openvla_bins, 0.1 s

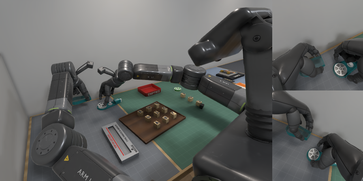R -174 51 759, -31 92 23, -52 -37 77, 36, tips 15 12 124, 15 82 125, 6 44 74, -10 40 66, -22 39 60. L -255 31 752, 29 78 55, 47 39 -80, 35, tips 15 -22 124, 23 -71 125, 6 -74 125, -10 -43 56, -22 -41 51. Base. Camera 418, -2 -90 -44

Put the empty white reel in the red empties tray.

127 131 129 128 128 128 93 128 129 128 128 127 128 128 128 128 128 128 128 128 128 128 128 128 128 128 128 128 53 128 128 128 128 128 128 128 128 128 128 128 128 128 128 128 128 128 128
